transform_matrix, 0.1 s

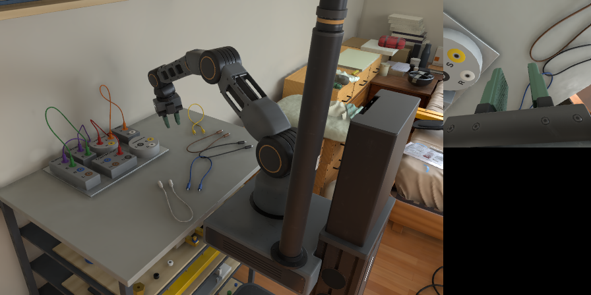R 604 -161 118, -11 -15 -98, -52 -83 18, 31. Base. Camera -283 806 772, 48 -72 -50, -82 -58 4
matrix: 0.845 -0.522 -0.114 0.604 -0.534 -0.833 -0.145 -0.161 -0.019 0.184 -0.983 0.118; gripper: 0.031
base: 0.000 0.000 0.000

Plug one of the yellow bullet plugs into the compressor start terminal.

matrix: 0.819 -0.566 -0.088 0.598 -0.571 -0.819 -0.050 -0.221 -0.044 0.091 -0.995 0.098
